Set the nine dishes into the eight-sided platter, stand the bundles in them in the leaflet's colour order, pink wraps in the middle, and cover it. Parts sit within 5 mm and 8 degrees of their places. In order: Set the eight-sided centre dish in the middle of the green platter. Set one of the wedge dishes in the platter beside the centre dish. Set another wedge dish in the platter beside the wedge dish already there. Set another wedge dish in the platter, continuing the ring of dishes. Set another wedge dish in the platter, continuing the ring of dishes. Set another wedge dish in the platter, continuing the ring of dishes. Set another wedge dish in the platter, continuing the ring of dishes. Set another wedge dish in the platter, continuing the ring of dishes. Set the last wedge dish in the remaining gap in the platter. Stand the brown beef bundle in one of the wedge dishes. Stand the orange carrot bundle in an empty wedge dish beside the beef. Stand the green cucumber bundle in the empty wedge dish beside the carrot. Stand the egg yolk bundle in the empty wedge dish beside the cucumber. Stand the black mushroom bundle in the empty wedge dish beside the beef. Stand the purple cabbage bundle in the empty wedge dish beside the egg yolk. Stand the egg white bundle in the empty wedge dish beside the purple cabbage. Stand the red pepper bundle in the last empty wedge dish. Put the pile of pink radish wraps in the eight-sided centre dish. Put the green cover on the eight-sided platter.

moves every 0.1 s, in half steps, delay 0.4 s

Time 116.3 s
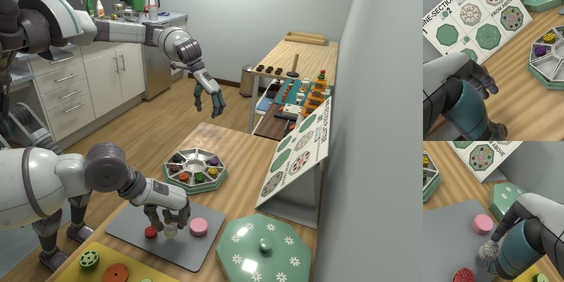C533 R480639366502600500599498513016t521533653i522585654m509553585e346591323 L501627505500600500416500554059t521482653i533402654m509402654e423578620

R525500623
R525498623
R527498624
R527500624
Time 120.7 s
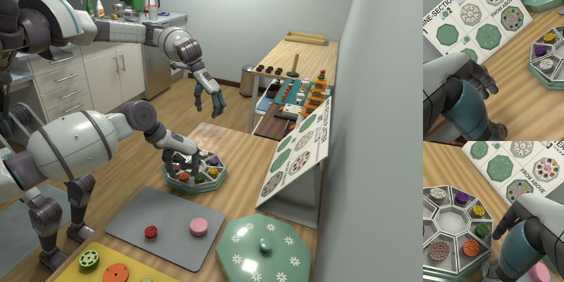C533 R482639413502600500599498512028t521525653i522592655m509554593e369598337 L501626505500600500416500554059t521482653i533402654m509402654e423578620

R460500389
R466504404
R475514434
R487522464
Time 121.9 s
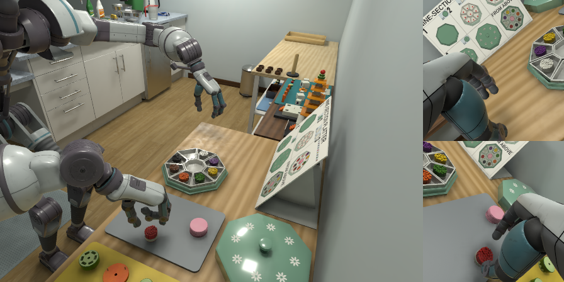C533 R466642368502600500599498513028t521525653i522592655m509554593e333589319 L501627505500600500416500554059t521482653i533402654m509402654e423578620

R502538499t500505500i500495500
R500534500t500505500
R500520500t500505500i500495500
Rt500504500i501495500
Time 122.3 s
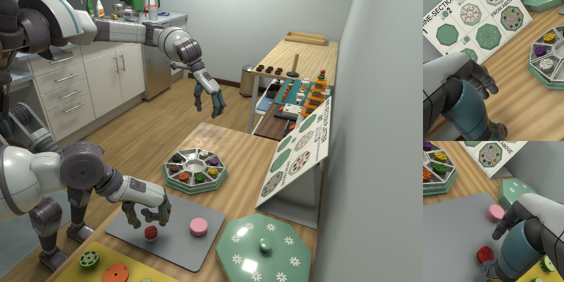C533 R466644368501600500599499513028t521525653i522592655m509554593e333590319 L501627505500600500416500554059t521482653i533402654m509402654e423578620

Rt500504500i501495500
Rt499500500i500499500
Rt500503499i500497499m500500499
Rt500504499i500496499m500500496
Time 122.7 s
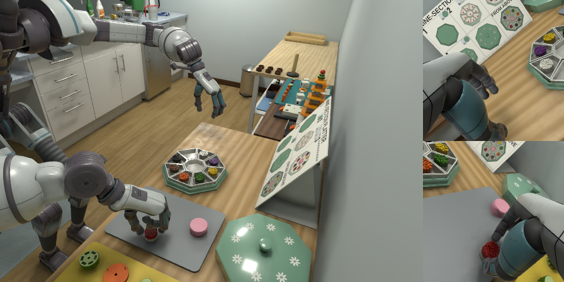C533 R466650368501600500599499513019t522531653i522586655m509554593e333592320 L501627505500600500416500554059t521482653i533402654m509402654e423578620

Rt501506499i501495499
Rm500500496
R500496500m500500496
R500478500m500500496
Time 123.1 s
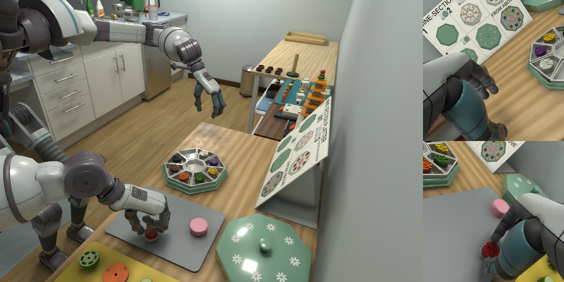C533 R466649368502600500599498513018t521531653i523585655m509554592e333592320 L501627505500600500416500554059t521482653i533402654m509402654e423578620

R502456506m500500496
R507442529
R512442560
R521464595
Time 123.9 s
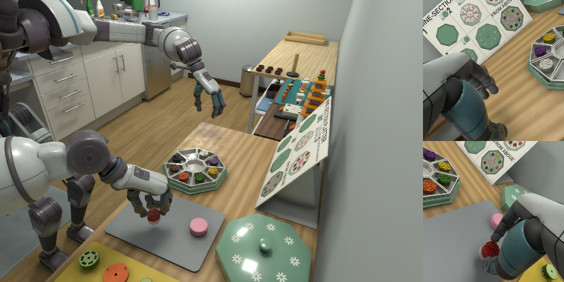C533 R468637376502600501599498513017t521532653i523584655m509554584e337590320 L501627505500600500416500554059t521482653i533402654m509402654e423578620

R526500633
R526500633
R526500633
R528500632
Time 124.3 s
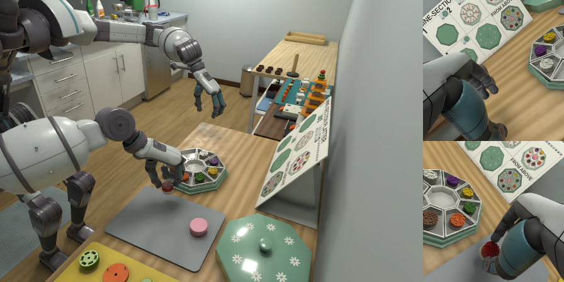C533 R474637404501600500599499513017t522532653i523584655m509554584e354594328 L501627505500600500416500554059t521482653i533402654m509402654e423578620

R528500631
R526500621
R520506604
R514514572
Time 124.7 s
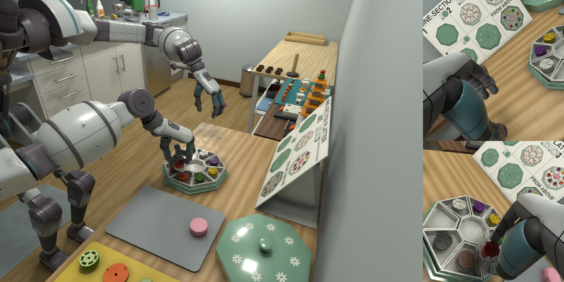C533 R480637433501600500599499513017t522532653i523584655m509554584e374599341 L501627505500600500416500554059t521482653i533402654m509402654e423578620

R508520540
R502516516
hold
R499500498
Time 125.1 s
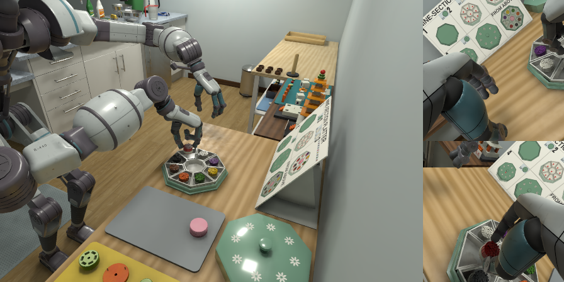C533 R485638457501600500599499513017t522532653i523584655m509554584e390601358 L501627505500600500416500554059t521482653i533402654m509402654e423578620

hold
R501502497
R499512498
R499524496
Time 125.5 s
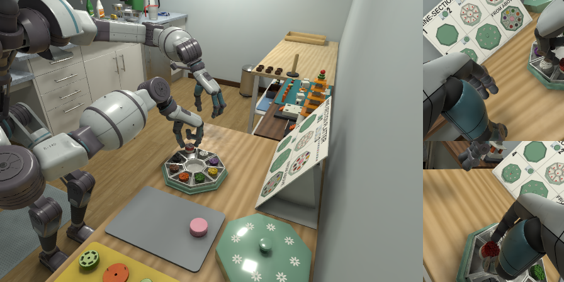C533 R485640460501600500599499513017t522532653i523584655m509554584e393603362 L501627505500600500416500554059t521482653i533402654m509402654e423578620

R499528496
R499526498t502505499i500496499m500501499
R498516501
hold
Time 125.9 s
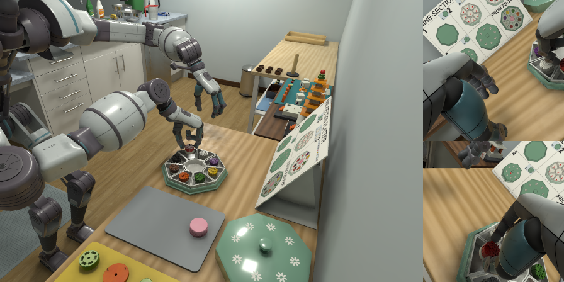C533 R485642460501600500599499513017t522532653i523584655m509554584e393603362 L501627505500600500416500554059t521482653i533402654m509402654e423578620

hold
R500500500
Rt500503500i500497500
R500502500t500501500i500499500
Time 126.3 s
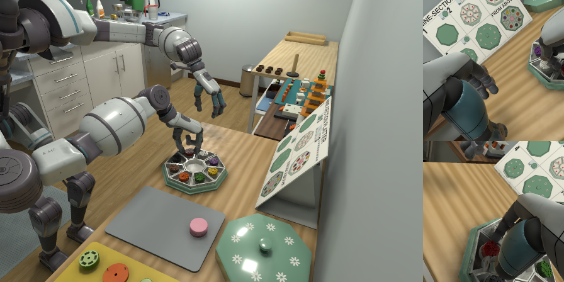C533 R485647460501600500599499513017t523533653i523585654m509555583e391606362 L501627505500600500416500554059t521482653i533402654m509402654e423578620

Rt500499500i500501500
R500502500
Rt500499500i500501500
Rt500499500i500501500
R500496500
R500478500e503496501
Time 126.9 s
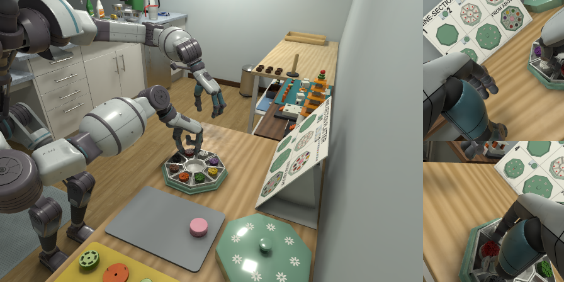C533 R485647460501600500599499513019t523531653i522586655m509555583e391606362 L501627505500600500416500554059t521482653i533402654m509402654e423578620

R502460493t500498500i500501500m500500503
R506464459t499495500i499505500m500499506
R513480420t499491500i499508500m500500507
R518494393t499489500i499510500m499500506
R520496382t499490500i499509500m499500504
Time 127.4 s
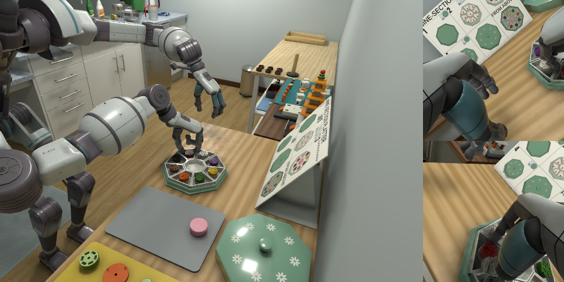C533 R485645459501600500599499513020t523531653i522587655m509555583e391606362 L501627505500600500416500554059t521482653i533402654m509402654e423578620

R521498379t500493500i500506500m500500503
R520498382
R518498382m500500501e453488456
R520498382
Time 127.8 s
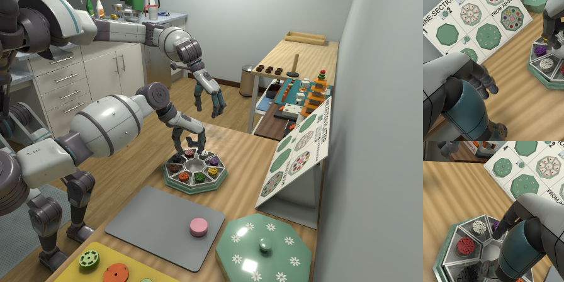C533 R487640445502600500599499513032t522523653i521595655m509555590e386601354 L501627505500600500416500554059t521482653i533402654m509402654e423578620

R519500380
R519498380
R520498382
R518498384
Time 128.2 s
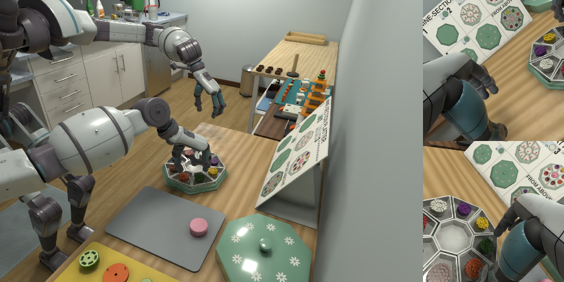C533 R492639420501600500599499513041t522516653i521600655m509555593e376597342 L501627505500600500416500554059t521482653i533402654m509402654e423578620

R516500396
R515504413
R511514443
R506520470
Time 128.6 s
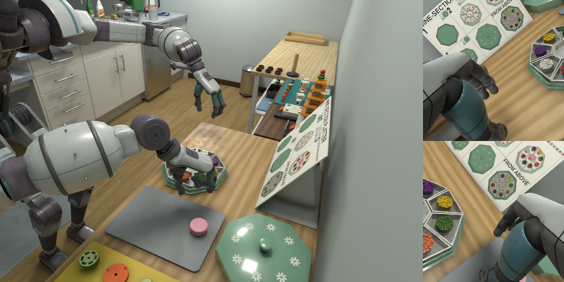C533 R496639394501600500599499513042t522515653i521600655m508554593e368593335 L501627505500600500416500554059t521482653i533402654m509402654e423578620

R501516491
hold
R500500500
hold
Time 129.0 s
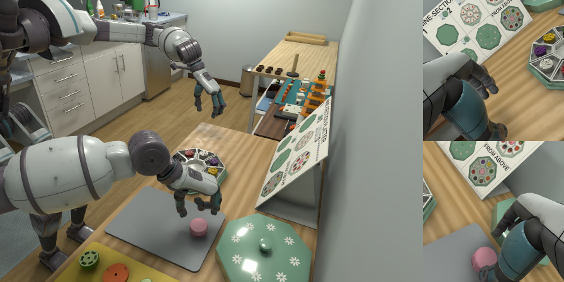C533 R499640376501600501599499513042t522515653i521600655m508554593e364592332 L501627505500600500416500554059t521482653i533402654m509402654e423578620

R500504500
R500516500
R500530500t500502500i500498500
R501536502t500505500i500495500
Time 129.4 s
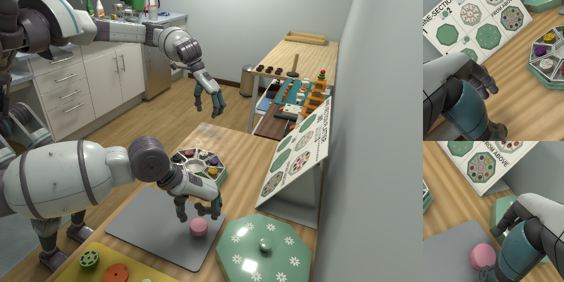C533 R499642374502600500599498513042t522515653i521600655m508554593e364592332 L501627505500600500416500554059t521482653i533402654m509402654e423578620

R500534500t500505500
R500520500t500505500i500495500
Rt499504500i500495500
Rt499504500i500495500
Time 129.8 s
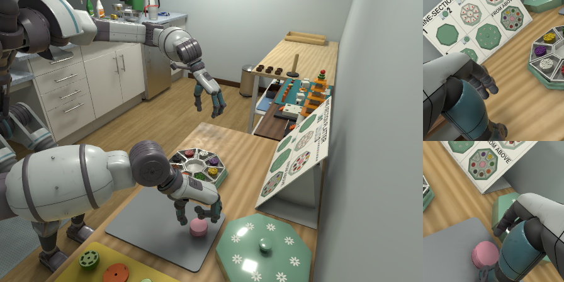C533 R499646374501600500599499513040t522516653i521600655m508554593e364594333 L501627505500600500416500554059t521482653i533402654m509402654e423578620

Rt500504500i501494500
Rt501504500i501494500
Rt500502499i500497499
Rt500505499i500495499m500500496
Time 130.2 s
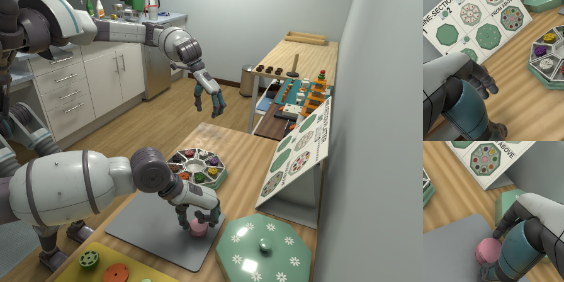C533 R499650374501600500599498513032t521522653i522593655m508554593e364596333 L501627505500600500416500554059t521482653i533402654m509402654e423578620

hold
Rt501506499i501495499m500500496
Rm500500496
R500496500m500500496
R500480500i500495500m500500496
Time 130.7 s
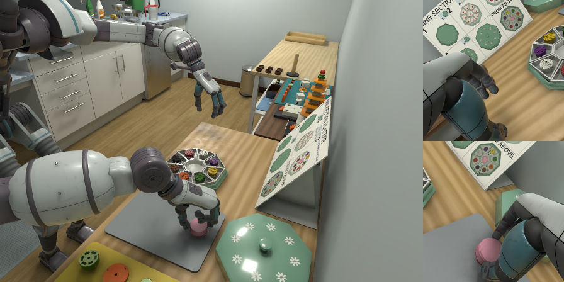C533 R499650374501600500599498513029t521523653i522590655m508555591e364596333 L501627505500600500416500554059t521482653i533402654m509402654e423578620

R500460504t500505500m500500496
R497446520
R495444544
R493460577
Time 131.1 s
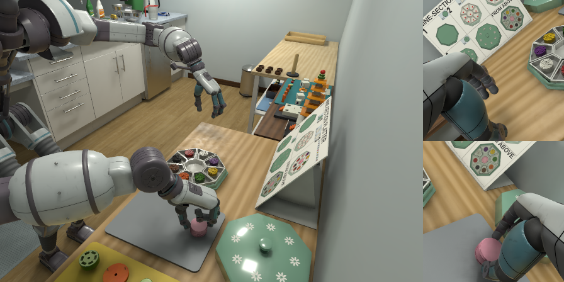C533 R499648374501600500599498513027t522525653i522590654m508555585e364595333 L501627505500600500416500554059t521482653i533402654m509402654e423578620

R489480602
R488496616t500506499i501494499
R487500620
R488500622
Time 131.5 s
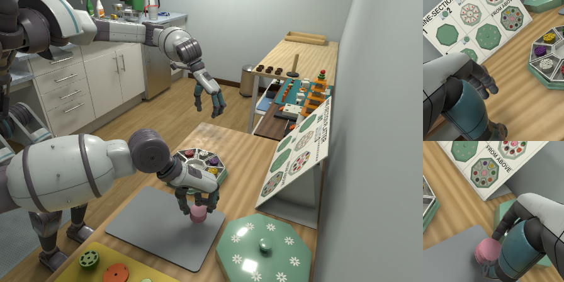C533 R498638381502600500599498513026t521525653i522589655m508555582e365592332 L501627505500600500416500554059t521482653i533402654m509402654e423578620

R487498620
R487498620
R487500618
R489502607
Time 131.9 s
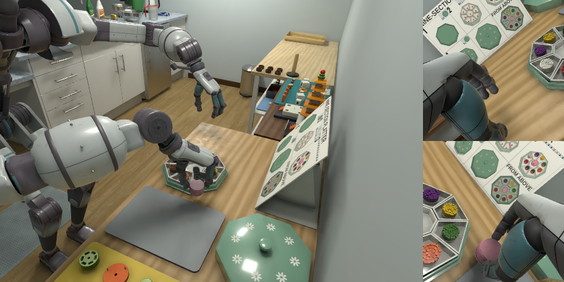C533 R495637409502600500599498513025t521526653i522589655m508555582e374594339 L501627505500600500416500554059t521482653i533402654m509402654e423578620

R491506589
R494516558
R497522531
R498516511
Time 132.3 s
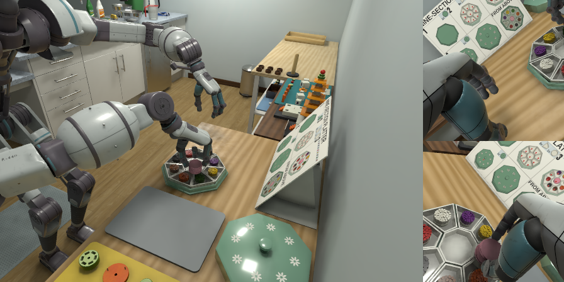C533 R493637433501600500599498513025t521526653i522588655m508555582e384597349 L501627505500600500416500554059t521482653i533402654m509402654e423578620

hold
hold
hold
R501510497
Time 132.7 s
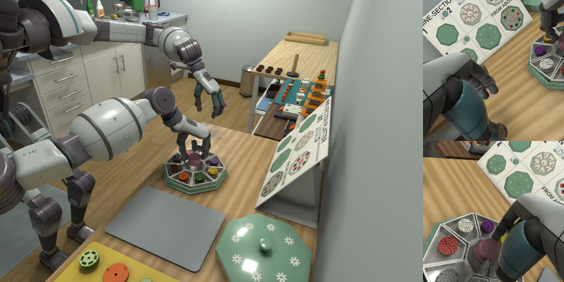C533 R492641442501600500599499513024t521526653i522588655m508555582e387600353 L501627505500600500416500554059t521482653i533402654m509402654e423578620

R502522495e494518502
R501530497
R502526499
R502512499
hold
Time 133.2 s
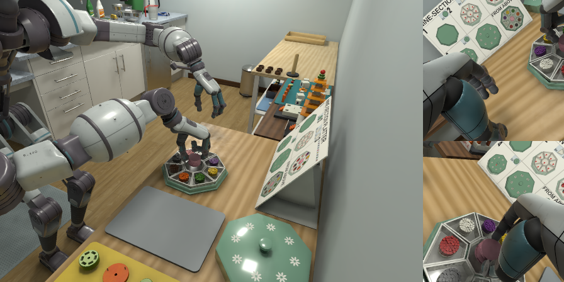C533 R492642442501600500599499513024t521527653i522588655m508555582e387600353 L501627505500600500416500554059t521482653i533402654m509402654e423578620

hold
R498502501t500504500i500496500
R500504500t500501500i500499500
Rt500499500i500501500
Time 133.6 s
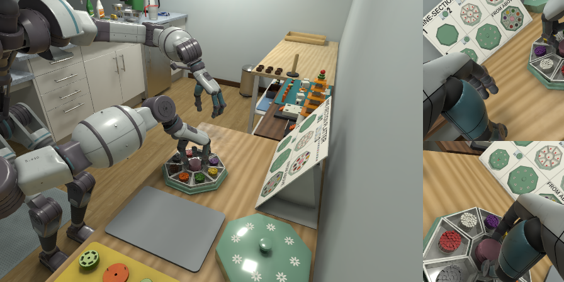C533 R492647441501600500599499513024t521527653i522588655m508555582e386603354 L501627505500600500416500554059t521482653i533402654m509402654e423578620

R500500500
Rt500499500i500501500
R500498500t500498500i500502500
R500484500t500496500i500504500
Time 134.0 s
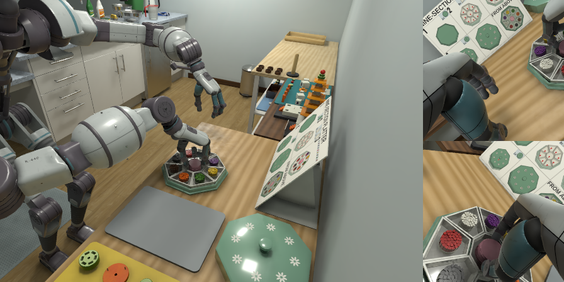C533 R492647441501600500599499513025t521526653i522588655m508555582e386604354 L501627505500600500416500554059t521482653i533402654m509402654e423578620

R500466500t500493500i499508500m500500503
R500452500i499506500m500500507
R500450500t500498500i499503500m500500507
R500474500m500500506
R500502500m500500504
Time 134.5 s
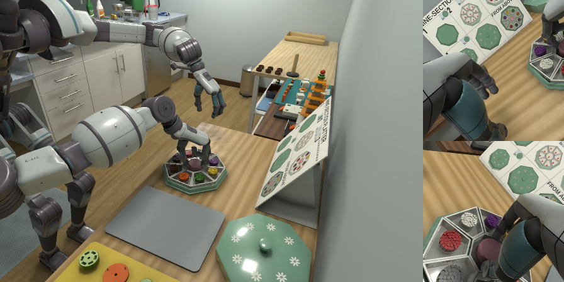C533 R492646441501600500599499513028t521524653i522591655m508555582e386603354 L501627505500600500416500554059t521482653i533402654m509402654e423578620

Rm500500503
R502504499
hold
hold
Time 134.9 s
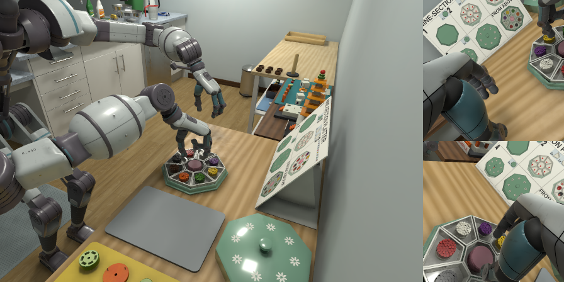C533 R492637442502600500599498513035t521520653i521596655m508554590e387599353 L501627505500600500416500554059t521482653i533402654m509402654e423578620

hold
Rt500496501i501505501m500500505
Rt500486502i501515502m499502524
Rt500478501i508526500m498527550
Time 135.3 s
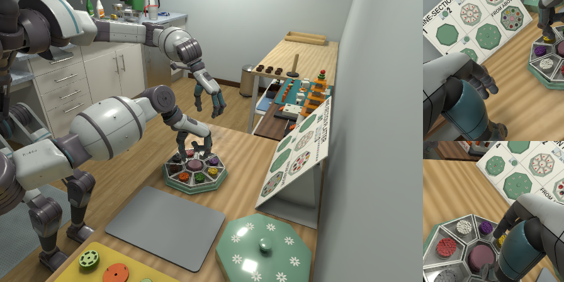C533 R492639441501600500599499513034t521520653i521596655m508554592e387599353 L501627505500600500416500554059t521482653i533402654m509402654e423578620

Rt501475499i509523499m500567554
Rt500479497i507518497m501564535
Ri506509498m502544511
Rm502521501
Rm501511500
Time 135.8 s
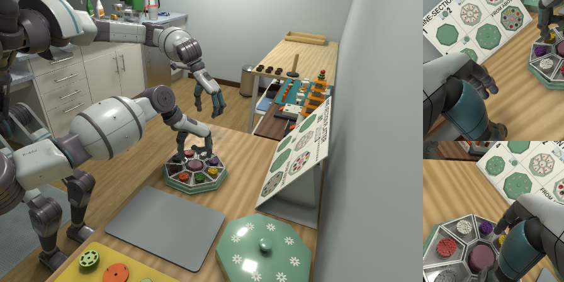C533 R492639441501600500599499513057t521507655i523612657m507557619e387599353 L501627505500600500416500554059t521482653i533402654m509402654e423578620

R501498497t500501501i501496501m501497500
R508482486500502500500t500505501i500493501m500490499
R517468470500506500500t500508502i500490501m500489500
R536472437500512500500t500511501i500490500m500491500
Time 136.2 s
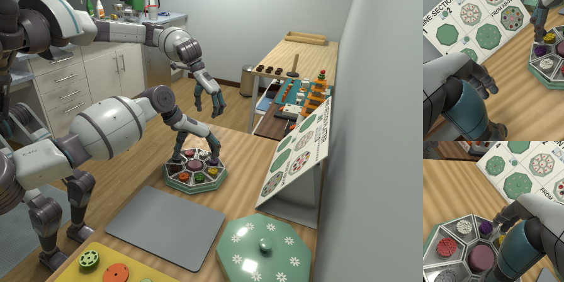C533 R492639441501600500599499513119t521487652i533629654m509624655e387599353 L501627505500600500416500554059t521482653i533402654m509402654e423578620

R554486409500516500500t500511500i500490499m500491500
R562494393500518500500i500490500m500490500
R565496388500520500500i500490500m500489500
R566496386500520500500t500502498i500490500m500489500
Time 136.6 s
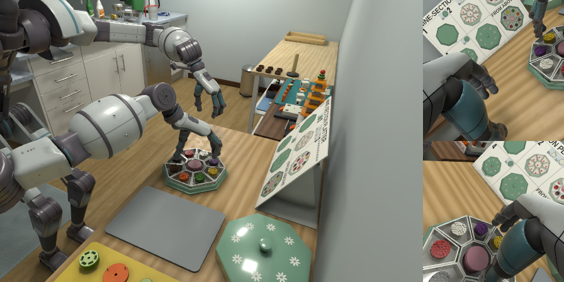C533 R494635438502600500599498511109t521491653i533622655m509619654e387597352 L501627505500600500416500554059t521482653i533402654m509402654e423578620

R565498388500520500500t500505500i500489500m500489500e504490500
R565498388497520499500t500508500i500489500m500490500
R567498387497520499500t500510500i500495500m500495500
R567498387499520498500t500511500i500495500m500496500
